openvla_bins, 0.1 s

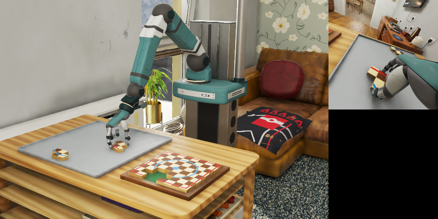R -187 140 1665, 13 99 4, -88 13 -46, 36, tips 15 11 125, 16 81 126, 7 43 65. Base. Camera 610, 0 -96 -27

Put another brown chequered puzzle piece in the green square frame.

128 125 127 125 131 127 58 128 128 128 128 128 128 128 128 128 128 128 128
